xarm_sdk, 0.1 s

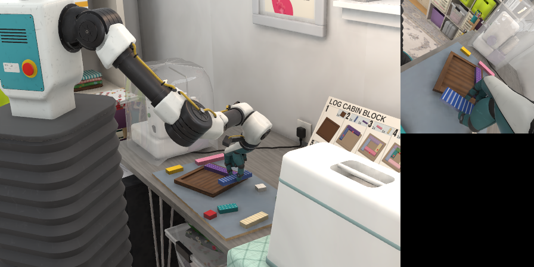R 358 -414 72, 0 0 -100, 57 82 0, 14, tips 15 26 124, 15 66 125, 7 44 65, -9 41 57, -21 40 52. Base. Camera -1196 -971 841, 86 37 -35, 38 -92 -5
arm.set_servo_cartesian([358.0, -414.4, 72.3, 179.9, 0.0, 145.1])
arm.set_gripper_position(121)
arm.move_thumb(15.2, 26.3, 123.9)
arm.move_index(15.5, 66.1, 124.9)
arm.move_middle(6.7, 43.8, 64.5)
arm.move_ring(-9.4, 40.6, 57.4)
arm.move_little(-21.3, 40.2, 52.3)
base.move(0.0, 0.0, 0.0)

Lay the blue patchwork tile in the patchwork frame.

arm.set_servo_cartesian([381.9, -348.4, 73.0, 179.9, 0.0, 150.6])
arm.set_gripper_position(0)
arm.move_thumb(16.2, 36.9, 121.5)
arm.move_index(16.9, 56.9, 122.8)
arm.move_middle(6.7, 44.6, 62.8)
arm.move_ring(-10.4, 41.5, 56.7)
arm.move_little(-21.2, 40.8, 50.9)
base.move(-0.2, 0.1, 0.0)
